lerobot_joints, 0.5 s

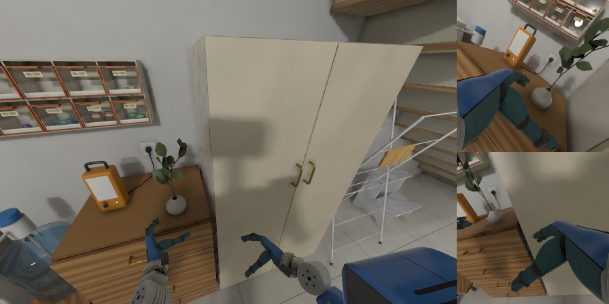R joints -30 23 -2 126 -122 38 -154, 398 -182 893, 25 80 -55, 96 -30 0, 96, tips 15 -12 123, 21 106 124, 4 106 125. L joints -3 17 -35 117 -45 -43 139, 542 64 966, 74 -63 -23, -65 -76 0, 96, tips 15 24 116, 21 -118 117, 4 -118 118. Torso joints 681. Base. Head -18 30. Camera 137 -29 1497, 82 -27 -50, -31 -95 0
{"right_j1.pos": -30.0, "right_j2.pos": 22.9, "right_j3.pos": -2.2, "right_j4.pos": 125.7, "right_j5.pos": -121.9, "right_j6.pos": 37.7, "right_j7.pos": -153.6, "right_grip.pos": 100, "right_thumb_x.pos": 15.0, "right_thumb_y.pos": -12.0, "right_thumb_z.pos": 123.1, "right_index_x.pos": 21.2, "right_index_y.pos": 105.6, "right_index_z.pos": 124.2, "right_middle_x.pos": 4.0, "right_middle_y.pos": 106.3, "right_middle_z.pos": 125.3, "left_j1.pos": -3.4, "left_j2.pos": 17.3, "left_j3.pos": -35.0, "left_j4.pos": 116.7, "left_j5.pos": -45.5, "left_j6.pos": -43.2, "left_j7.pos": 138.9, "left_grip.pos": 100, "left_thumb_x.pos": 14.7, "left_thumb_y.pos": 24.1, "left_thumb_z.pos": 116.2, "left_index_x.pos": 20.9, "left_index_y.pos": -117.8, "left_index_z.pos": 117.0, "left_middle_x.pos": 4.1, "left_middle_y.pos": -118.2, "left_middle_z.pos": 118.0, "t1.pos": 681.4, "forward.pos": 0.0, "left.pos": 0.0, "turn_left.pos": 0.0, "pan.pos": -17.9, "tilt.pos": 29.9}

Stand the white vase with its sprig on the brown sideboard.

{"done": true}
